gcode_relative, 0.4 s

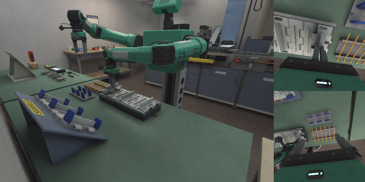R 577 -343 308, 0 0 -100, 0 -100 0, 110. L 488 -145 95, 0 0 -100, 0 -100 0, 5. Base. Camera 1035 563 409, -69 -62 -38, -66 75 0

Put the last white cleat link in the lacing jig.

T2 G91 G1 X-0.2 Y-1.0 Z-11.3 A-0.3 B-0.3 C0.5 S0.3
